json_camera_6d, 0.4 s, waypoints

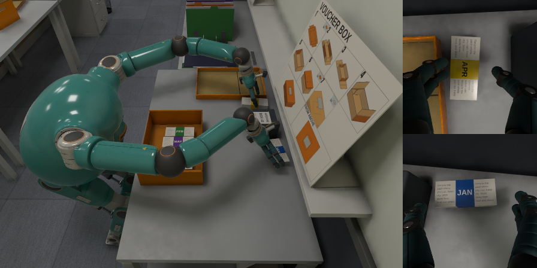R 281 56 1070, 59 48 65, 16 72 -67, 126, tips 0 -80 142, 12 79 144, -12 79 144. L 259 -172 1294, 38 67 64, -11 72 -69, 72, tips 0 45 146, 12 -43 147, -12 -44 147. Base. Camera 871, -1 -70 -72
{"right": {"position": [0.281, 0.056, 1.070], "rotation": [0.793, -0.501, -0.347, 0.160, 0.720, -0.675], "gripper": 0.126, "thumb": [0.000, -0.080, 0.142], "index": [0.012, 0.079, 0.144], "middle": [-0.012, 0.079, 0.144]}, "left": {"position": [0.259, -0.172, 1.294], "rotation": [0.918, -0.189, -0.349, -0.112, 0.719, -0.686], "gripper": 0.072, "thumb": [0.000, 0.045, 0.146], "index": [0.012, -0.043, 0.147], "middle": [-0.012, -0.044, 0.147]}, "base": [0.000, 0.000, 0.000]}

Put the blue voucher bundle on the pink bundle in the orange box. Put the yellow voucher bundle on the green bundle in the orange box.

{"right": {"position": [0.301, 0.077, 1.096], "rotation": [0.792, -0.502, -0.348, 0.159, 0.720, -0.675], "gripper": 0.126, "thumb": [0.000, -0.080, 0.143], "index": [0.012, 0.079, 0.144], "middle": [-0.012, 0.079, 0.144]}, "left": {"position": [0.277, -0.148, 1.316], "rotation": [0.918, -0.189, -0.349, -0.112, 0.719, -0.686], "gripper": 0.072, "thumb": [0.000, 0.045, 0.146], "index": [0.012, -0.044, 0.147], "middle": [-0.012, -0.044, 0.147]}, "base": [0.000, 0.000, 0.000]}
